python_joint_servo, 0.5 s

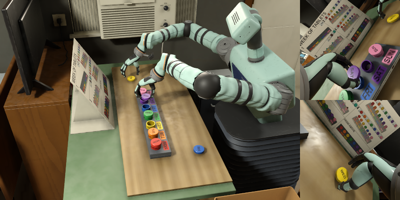R joints 70 86 -49 102 92 -69 54, 606 -348 46, 0 0 -100, 100 8 0, 58, tips 12 4 105, 18 74 105, 3 75 105. L joints 125 36 -91 94 97 -78 99, 570 -58 95, -1 1 -100, -97 24 1, 37, tips 13 -14 104, 18 -63 105, 3 -63 105. Torso joints 135. Base. Camera 734 1069 871, -13 -81 -57, -99 17 -1
right.servo_j([1.226, 1.496, -0.854, 1.781, 1.609, -1.209, 0.942])
right.gripper.move(0.058)
right.move_thumb(0.012, 0.004, 0.105)
right.move_index(0.018, 0.074, 0.105)
right.move_middle(0.003, 0.075, 0.105)
left.servo_j([2.176, 0.632, -1.590, 1.633, 1.693, -1.363, 1.735])
left.gripper.move(0.037)
left.move_thumb(0.013, -0.014, 0.104)
left.move_index(0.018, -0.063, 0.105)
left.move_middle(0.003, -0.063, 0.105)
torso.move(0.135)
base.move(0.000, 0.000, 0.000)

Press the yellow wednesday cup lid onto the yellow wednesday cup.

right.servo_j([1.226, 1.495, -0.855, 1.782, 1.608, -1.210, 0.943])
right.move_index(0.018, 0.075, 0.105)
left.servo_j([2.154, 0.500, -1.584, 1.511, 1.661, -1.345, 1.725])
left.gripper.move(0.022)
left.move_thumb(0.014, -0.024, 0.102)
left.move_index(0.018, -0.056, 0.104)
left.move_middle(0.003, -0.058, 0.104)
